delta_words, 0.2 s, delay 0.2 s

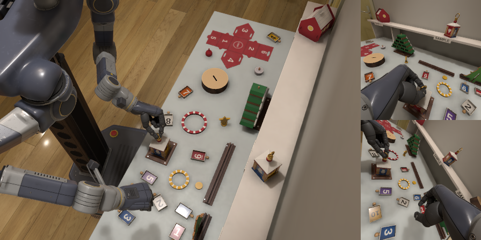R -168 1056 347, 0 100 0, 93 0 36, 8, tips 15 30 124, 16 62 125, 6 44 74, -10 40 66, -21 39 60. L -126 1090 595, 23 74 -63, -94 0 -34, 0, tips 15 -39 123, 18 -50 123, 7 -44 71, -10 -41 62, -21 -40 56. Base. Camera 1208, -4 86 51, 100 4 0

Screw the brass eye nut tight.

R right 0 close 1t500500500i500501500m501500500r500500500l500500501 L near 1 cw 19t500496499i500503499m500500496r500500496l500499497 B500500500
